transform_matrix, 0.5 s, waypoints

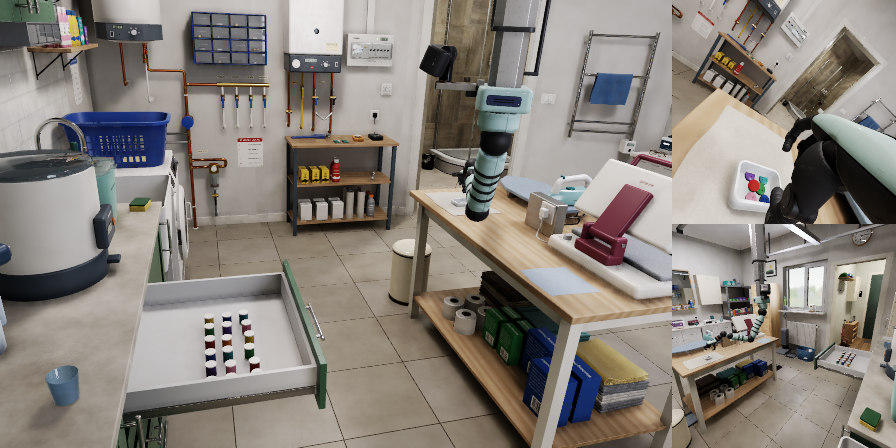R 70 -656 144, -3 -32 -95, 17 -94 31, 30, tips 15 15 111, 24 76 110, 5 44 74, -11 41 65, -27 38 59. Base. Camera 149 1845 872, 21 -91 -37, -97 -24 4
matrix: 0.985 0.169 -0.026 0.070 0.152 -0.936 -0.317 -0.656 -0.078 0.309 -0.948 0.144; gripper: 0.030; thumb: 0.015 0.015 0.111; index: 0.024 0.076 0.110; middle: 0.005 0.044 0.074; ring: -0.011 0.041 0.065; little: -0.027 0.038 0.059
base: 0.000 0.000 0.000

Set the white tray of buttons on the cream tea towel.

matrix: 0.993 0.122 0.003 0.068 0.113 -0.917 -0.381 -0.630 -0.044 0.379 -0.924 0.162; gripper: 0.032; thumb: 0.015 0.014 0.110; index: 0.024 0.078 0.111; ring: -0.012 0.041 0.066
